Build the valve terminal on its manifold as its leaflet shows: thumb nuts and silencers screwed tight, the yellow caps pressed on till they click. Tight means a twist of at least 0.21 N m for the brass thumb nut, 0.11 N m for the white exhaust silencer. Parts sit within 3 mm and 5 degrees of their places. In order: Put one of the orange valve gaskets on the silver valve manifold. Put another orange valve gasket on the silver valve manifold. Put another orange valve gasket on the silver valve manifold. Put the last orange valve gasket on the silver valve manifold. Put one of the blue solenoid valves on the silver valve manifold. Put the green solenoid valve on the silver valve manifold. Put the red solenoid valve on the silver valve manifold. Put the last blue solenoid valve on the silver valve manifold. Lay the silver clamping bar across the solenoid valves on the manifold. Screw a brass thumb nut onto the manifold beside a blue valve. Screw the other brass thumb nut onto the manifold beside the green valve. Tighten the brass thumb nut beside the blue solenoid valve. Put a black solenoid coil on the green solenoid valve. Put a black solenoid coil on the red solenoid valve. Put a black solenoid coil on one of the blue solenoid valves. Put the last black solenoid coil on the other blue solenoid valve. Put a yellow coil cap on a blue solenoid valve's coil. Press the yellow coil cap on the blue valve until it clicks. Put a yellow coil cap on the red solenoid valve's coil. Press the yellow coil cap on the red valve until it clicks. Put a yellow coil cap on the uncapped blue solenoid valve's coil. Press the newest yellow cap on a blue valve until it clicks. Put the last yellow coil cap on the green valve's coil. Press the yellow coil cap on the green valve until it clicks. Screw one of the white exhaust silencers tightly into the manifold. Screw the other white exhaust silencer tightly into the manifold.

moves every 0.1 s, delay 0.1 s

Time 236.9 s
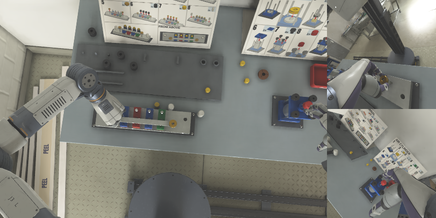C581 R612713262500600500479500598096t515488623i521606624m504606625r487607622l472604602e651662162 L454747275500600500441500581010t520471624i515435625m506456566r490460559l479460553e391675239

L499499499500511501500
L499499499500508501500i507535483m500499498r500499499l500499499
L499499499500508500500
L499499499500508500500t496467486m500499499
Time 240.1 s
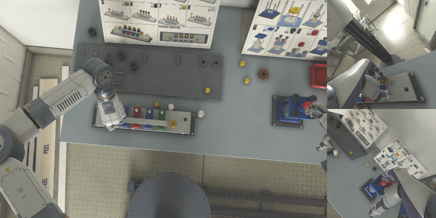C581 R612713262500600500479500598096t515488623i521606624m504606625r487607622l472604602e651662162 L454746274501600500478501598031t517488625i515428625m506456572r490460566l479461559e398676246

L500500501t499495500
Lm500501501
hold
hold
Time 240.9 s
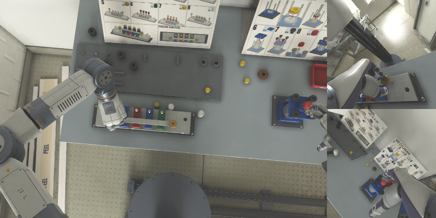C581 R612713261500600500479500598096t515488623i521606624m504606625r487607622l472604602e651662162 L455746275501600500476501597021t515478625i515428625m507457574r490460566l478461559e398676246

L497500500500469500500
L497501500500464500500
L498501499500464500500
L498500500500470500500
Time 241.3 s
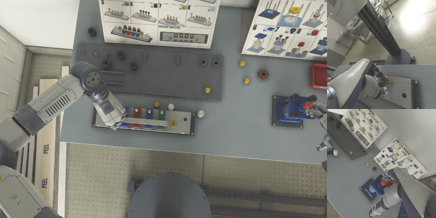C581 R612713261500600500479500598096t515488623i521606624m504606625r487607622l472604602e651662162 L454746275500600500443500582021t515478625i515428625m507457574r490460566l478461559e391677239

L499500500500479500500
L500500500501489500500
L500500500e497496497
hold
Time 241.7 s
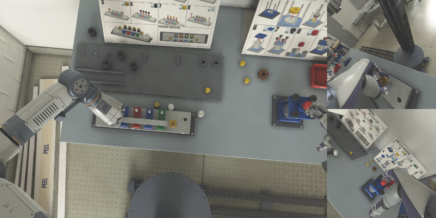C581 R612713261500600500479500598096t515488623i521606624m504606625r487607622l472604602e651662162 L453746275500600500420500560021t515478625i515428625m507457574r490460566l478461559e386676233

hold
hold
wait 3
L500500501t500494500i500505500
hold
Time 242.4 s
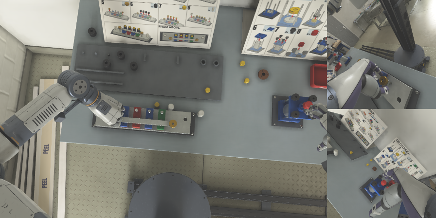C581 R612713261500600500479500598096t515488623i521606624m504606625r487607622l472604602e651662162 L453746275500600501420500560021t515478625i515428625m507457574r490460566l478461559e386675233

Lt500494500i500505500
Lt500494500i500506500
Lt500498499i500502499
Lt501485496i502515496m500500499r500500499l501500499
Lt503472489i505527489m500500497r500500497l501500497
Lt505463483i507536483
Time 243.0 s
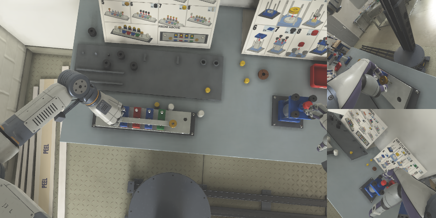C581 R612713261500600500479500598096t515488623i521606624m504606625r487607622l472604602e651662162 L453746275500600501420500560011t515472625i515434625m507457573r490460566l479461559e386675233

L499500499499504500500m500500497r500500497
L499500499499511500500t505464484m500500497r500500497l501500498
L499500499499518500500t505465484m500500497l501499498
L499500499500521501500m500500497r500500497l500499498
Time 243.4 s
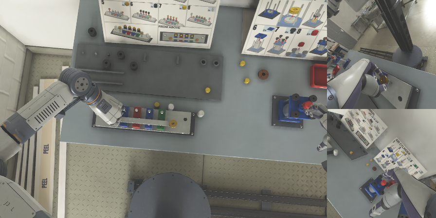C581 R612713262500600500479500598096t515488623i521606624m504606625r487607622l472604602e651662162 L453747275501600500425500567009t515470624i515435625m507457569r490460562l479461556e387676234

L499500498500522501500m500500497r500500497l500500498
L498500498500521501500
L497500497499519500500t501466484m500500497r500499497l500499498
L497500497499514500500
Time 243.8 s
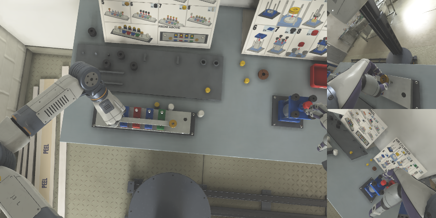C581 R612713262500600500479500598096t515488623i521606624m504606625r487607622l472604602e651662162 L454746276500600501446500584009t519469624i515435625m507457566r490460559l479460553e392677240

L496500497500510501500e505497506
L498500499500508501500t499466484i507536483m500499498r500499499l500499499
L498500499500508500500
L498500499500508500500
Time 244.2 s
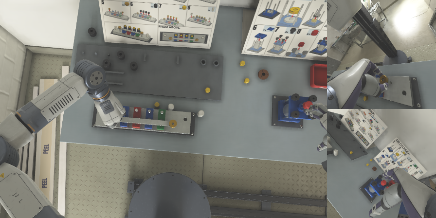C581 R612713262500600500479500598096t515488623i521606624m504606625r487607622l472604602e651662162 L453746275500600500457500591009t519469624i515435625m507456563r490459557l478459552e394676242

L498500499500511500500t498466484m500499500r499499499
L498500499500515501500
L498500499500517501500
L499500499500514501500
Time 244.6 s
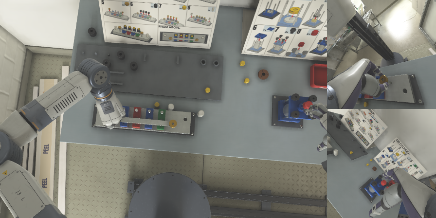C581 R612713261500600500479500598096t515488623i521606624m504606625r487607622l472604602e651662162 L453746275500600500471500596010t520469624i515434625m507455563r490458556l478458551e396677244

L500500500500500500500
Lt494466484i507536482r500499499
hold
hold
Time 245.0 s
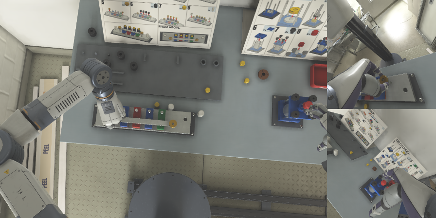C581 R612713261500600500479500598096t515488623i521606624m504606625r487607622l472604602e651662162 L453746275501600500473500596010t521469624i515434625m507455563r490457556l478458551e397677245

Lt494466485i507537482
Lt496468486i507535483
Lt496484495i503518494
L499499500t500500499i500499500
Lt500502500i500498500
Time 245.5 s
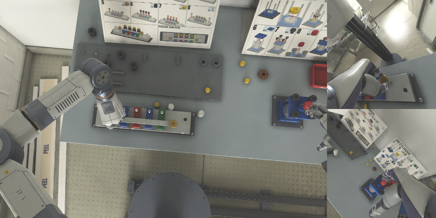C581 R612713261500600500479500598096t515488623i521606624m504606625r487607622l472604602e651662162 L453746275500600500473500596010t521470624i515434625m507455563r490457556l478458551e397677245

Lt500504500i500496500
hold
hold
Lt498503500i500501500m500501503r500501502l500501502
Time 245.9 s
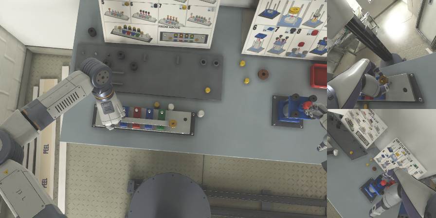C581 R612713261500600500479500598096t515488623i521606624m504606625r487607622l472604602e651662162 L453746275500600500474500597016t521473624i515430625m507455563r490457556l478458551e397677245

Lt496502500m500501506r501503503l500500503
Lm500502507r500502506l500501504
L500498500t496501500m499500506r500501503
L500491500t498500500m500500502r500500503
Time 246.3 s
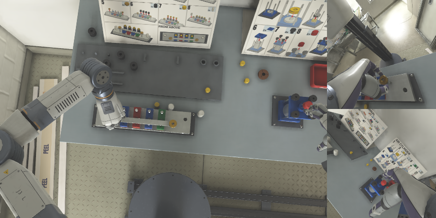C581 R612713261500600500479500598096t515488623i521606624m504606625r487607622l472604602e651662162 L453746275500600500474500597017t517475624i515431625m507457569r490460560l478459555e397677245

L501480502500498500500t499506500i500495500m500500502r500500502l500500502
L503467509500493500500t499506500m500500502
L507461518500486500500r500500502
L511470530500475500500m500500502r500500502l500500501e505488507
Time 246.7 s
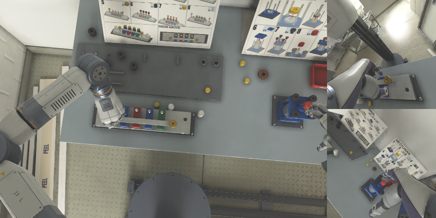C581 R612713261500600500479500598096t515488623i521606624m504606625r487607622l472604602e651662162 L454737277500600501469500595024t515480624i515426625m507457572r490460563l478459557e396675244

L514485540500467500500m500500502r500500502e508494508
L515500546499463500500r500500502e512501510
L516507548500462500500r500500502l501502502e513505510
L516511548500461500500e512506508
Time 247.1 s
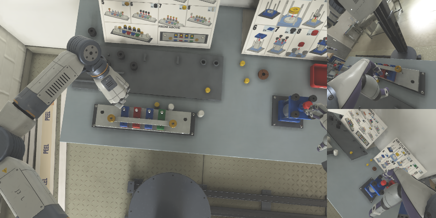C581 R612713261500600500479500598096t515488623i521606624m504606625r487607622l472604602e651662162 L459732292500600500432500573025t515481624i515425625m507457574r490460565l478459558e399672248

L516511547501461500500e511507507
L516511547501461500500e512507508
L516513547501462500500e513506508
L516519547501463500500e515508508
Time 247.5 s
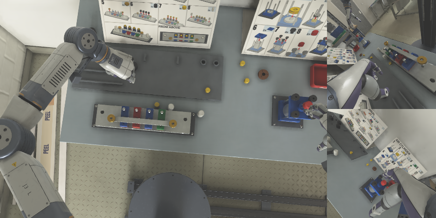C581 R612713261500600500479500598096t515488623i521606624m504606625r487607622l472604602e651662162 L465736310500600499405500530026t515482624i515425625m507457574r490460566l479461559e404675251

L515527543501465500500e517511509
L512537533501473500500e517516507
L508542522501482500500
L504539511502491500500
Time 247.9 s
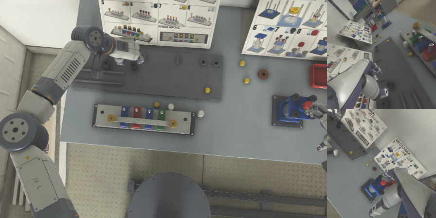C581 R612713261500600500479500598096t515488623i521606624m504606625r487607622l472604602e651662162 L470747325500600499401500489026t515482624i515425625m507457574r490460566l479461559e411678255

L501529504502496500500
L500516501
hold
hold
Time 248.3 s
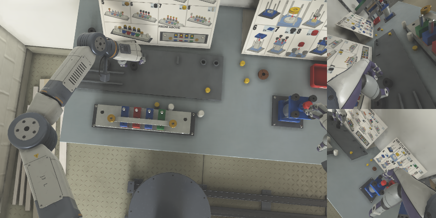C581 R612713261500600500479500598096t515488623i521606624m504606625r487607622l472604602e651662162 L471756327500600500401500483026t515482624i515425625m507457574r490460566l479461559e415685256

hold
hold
L500506500
L499513500499500501500
L500517500
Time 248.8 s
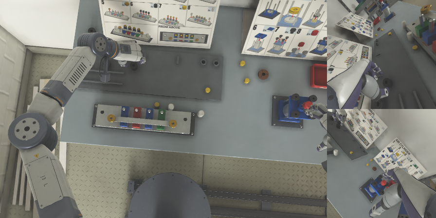C581 R612713261500600500479500598096t515488623i521606624m504606625r487607622l472604602e651662162 L471757327500600501401500483026t515482624i515425625m507457574r490460566l479461559e415685256

L500515500t500495500i500506500
L500510500t500489500i501512500
Lt500489500i501512500
Lt500490500i500506500
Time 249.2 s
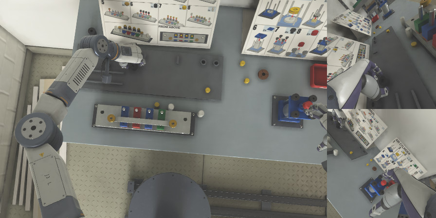C581 R612713262500600500479500598096t515488623i521606624m504606625r487607622l472604602e651662162 L470763327499600500401499483019t515477624i515430626m507457574r490460566l479461559e417688256

Lt500501500i500503499
Lt501496499i501508498m500500499r500500499l500500499
Lt501491497i502513496m500500497r500500497l501500497
Lt501487496i502513496
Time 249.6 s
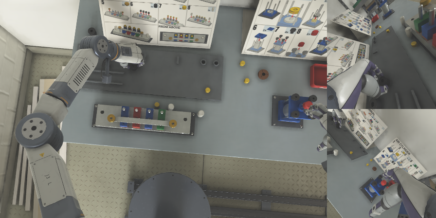C581 R612713261500600500479500598096t515488623i521606624m504606625r487607622l472604602e651662162 L471763327499600500401499483014t515475625i515435626m507457574r490460566l479461559e417688256

Lt501486496i502513496m500500497r500500497l501499497
Lm500500497r500500497l501499497
Lm500500497r500500497
L500500500t501487497m500500497r500500497l500500498
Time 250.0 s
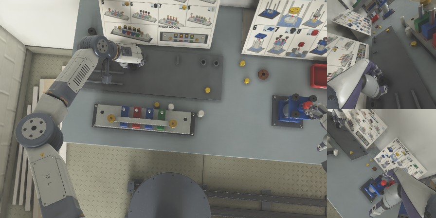C581 R612713261500600500479500598096t515488623i521606624m504606625r487607622l472604602e651662162 L470763327499600500401499483013t515474624i516436625m507457570r490460562l479460556e417688256

L500496500m500500497r500500497l500500498
L500489500
L501476498500499500500t501486497m500500497r500499497l500499498e489485499
L503463494500497500500e481476497
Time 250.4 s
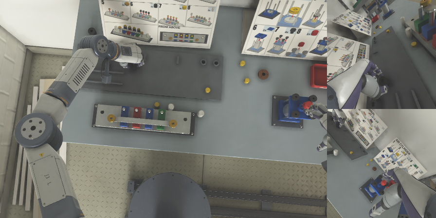C581 R612713262500600500479500598096t515488623i521606624m504606625r487607622l472604602e651662162 L471761327499600500401499484013t515474624i516436625m507456567r490460559l479460553e417687256

L508454485500493500500e472470492
L514454474500488500500m500499498r499499499l500499499e466469485
L520461463500483500500e466467483
L524473456500479500500
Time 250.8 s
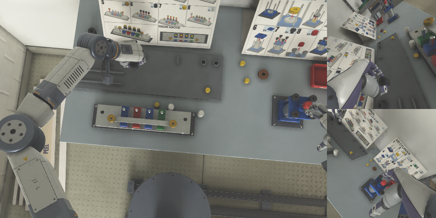C581 R612713262500600500479500598096t515488623i521606624m504606625r487607622l472604602e651662162 L473746322499600500403499475013t515474624i516436625m507456564r490459557l479459551e407677253

L527482452500478499500t502487497m500499499r500498499
L527485451500478499500
L527487452499478499500e489493491
L527487452499478499500e495504495
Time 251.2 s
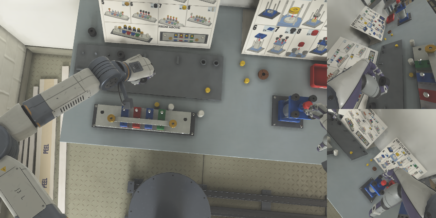C581 R612713261500600500479500598096t515488623i521606624m504606625r487607622l472604602e651662162 L483737305499600501414499449014t515474624i516436625m507455563r490457556l478458551e398666248

L528489451499477499500e501510500
L526492454500477500500e509507507
L523498461500480500500
L516505475500487500500
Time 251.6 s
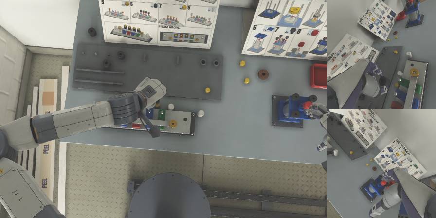C581 R612713261500600500479500598096t515488623i521606624m504606625r487607622l472604602e651662162 L493733286499600500432499427014t515474624i516436625m507455563r490457556l478458551e398668247

L508509486500493500500
L502508496
hold
hold
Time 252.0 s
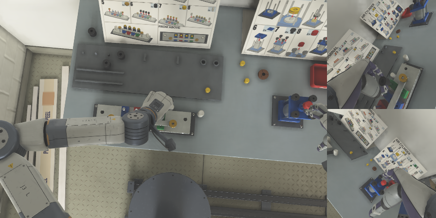C581 R612713262500600500479500598096t515488623i521606624m504606625r487607622l472604602e651662162 L497735279499600500442500419014t515474624i516436625m507455563r490457556l478458551e401672250

hold
hold
hold
hold
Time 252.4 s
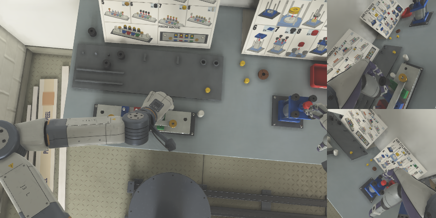C581 R612713261500600500479500598096t515488623i521606624m504606625r487607622l472604602e651662162 L497736279499600500442500419014t515474624i516436625m507455563r490457556l478458551e401672250

hold
L501502500
L501504500
L501506500499499500500
L500506500
L500506500
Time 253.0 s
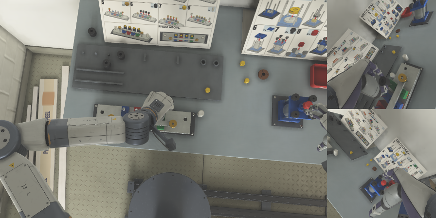C581 R612713261500600500479500598096t515488623i521606624m504606625r487607622l472604602e651662162 L498737279499600500442499419014t515474624i516436625m507455563r490457556l478458551e402673250

L500505500
L500503500
hold
hold
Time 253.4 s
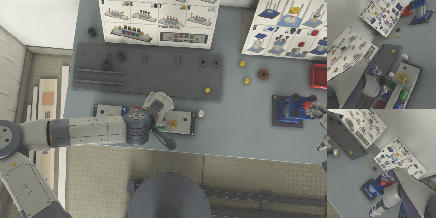C581 R612713261500600500479500598096t515488623i521606624m504606625r487607622l472604602e651662162 L498739279499600499442499418014t515474624i516436625m507455563r490457556l478458551e402674250

hold
L500504500
L500508500
L500513499
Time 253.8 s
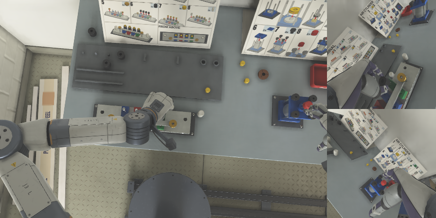C581 R612713261500600500479500598096t515488623i521606624m504606625r487607622l472604602e651662162 L498739279499600499442499418014t515474624i516436625m507455563r490457556l478458551e402674250

L500514500t502489498i501509498
L500513500t500496499i500503499
L500511500t500501500i500499500
Lt499504500i500497500
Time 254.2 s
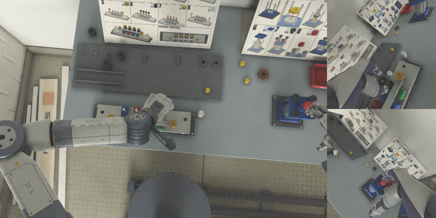C581 R612713262500600500479500598096t515488623i521606624m504606625r487607622l472604602e651662162 L498744279499600499443499418014t516474624i516435626m507455563r490457556l478458551e403677250

L500503500t500504500
L500500500i500498500
Lt500501500i500497500m500501503r500502502l500501501
Lt500499500m500502507r500501504l500501503
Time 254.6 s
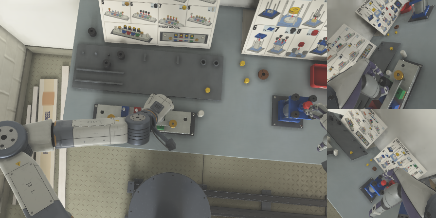C581 R612713261500600500479500598096t515488623i521606624m504606625r487607622l472604602e651662162 L498746279499600499442499418019t515478624i515432626m507455563r490457556l478458551e403678250

L499495500m500502507r500502507l501503504
L499487501m500501507r500501506l501501506
L492478508t500504500i500495500m499500505r500500504l500500504e493482498
L482473518r500500502l500500503
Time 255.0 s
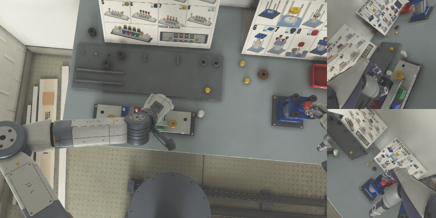C581 R612713261500600500479500598096t515488623i521606624m504606625r487607622l472604602e651662162 L497744279499600499442499418019t515477624i516430626m507457570r490459562l479461555e402677249

L469476530r500500502l500500502
L459486538m500500501
L453496544r500500502l500500502
L452503546
